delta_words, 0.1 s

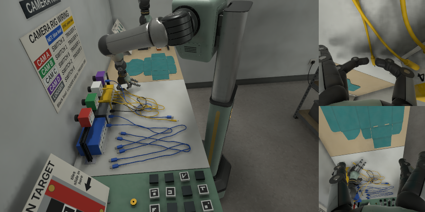R -113 455 1410, 0 100 -1, 100 0 -3, 126, tips 0 -76 145, 23 102 129, 0 74 147, -23 102 129. L -292 772 1198, -4 96 26, -88 9 -47, 12, tips 0 16 129, 23 -101 131, 0 -14 130, -23 -103 129. Base. Camera 791, -3 62 78, 100 5 0

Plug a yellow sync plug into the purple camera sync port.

R right 0t500500500i500500500m500500500r500500500 L down 11 tipaway 0 open 1t500501500i500498498m500500500r500500500 B500500500
